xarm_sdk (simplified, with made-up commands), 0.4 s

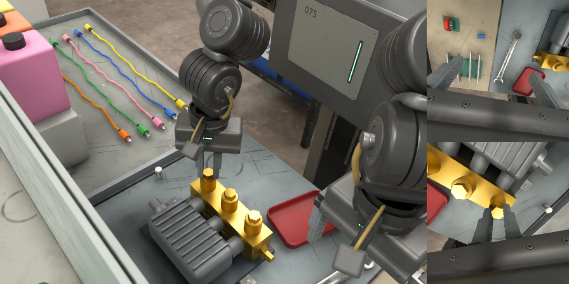R 500 67 110, 0 0 -100, 75 -66 0, 18. L 505 375 217, 0 0 -100, 0 -100 0, 110. Camera 785 457 650, -43 -58 -69, -81 59 2
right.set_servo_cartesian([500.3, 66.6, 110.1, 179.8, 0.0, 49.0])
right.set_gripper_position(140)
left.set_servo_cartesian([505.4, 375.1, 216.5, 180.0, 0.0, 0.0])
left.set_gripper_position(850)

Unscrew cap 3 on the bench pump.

right.set_servo_cartesian([500.5, 66.6, 110.0, 179.9, 0.1, 103.3])
right.set_gripper_position(0)
left.set_servo_cartesian([505.7, 375.2, 216.4, 180.0, 0.0, 0.1])
